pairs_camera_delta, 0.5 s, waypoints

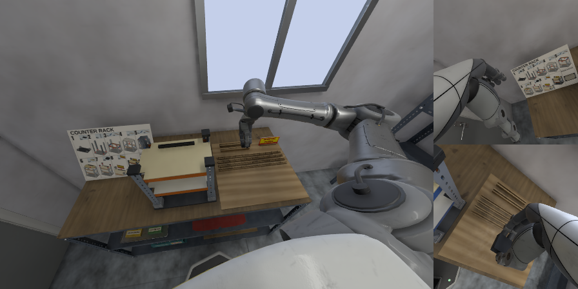R 129 -6 654, 8 96 25, 0 -25 97, 32, tips 15 26 134, 25 75 135, 7 75 135, -11 69 131. L -593 -29 253, 0 68 73, 39 67 -63, 104, tips 9 10 133, 25 -112 135, 7 -113 135, -11 -113 131. Base. Head -23 47. Camera 1600, 0 -68 -73

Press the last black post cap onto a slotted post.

R: position x=-175 y=-68 z=-67 rotation rx=+7.1 ry=-2.6 rz=+0.0 grip=-15 thumb thumb_x=-1 thumb_y=+16 thumb_z=-4 index index_x=-1 index_y=-9 index_z=-2 middle middle_x=+0 middle_y=-6 middle_z=-1 | L: position x=-1 y=+0 z=+0 rotation rx=+0.0 ry=+0.1 rz=-0.1 | base forward=+0 left=+0 turn_left=+0.0 | head pan=-0.1 tilt=+0.1
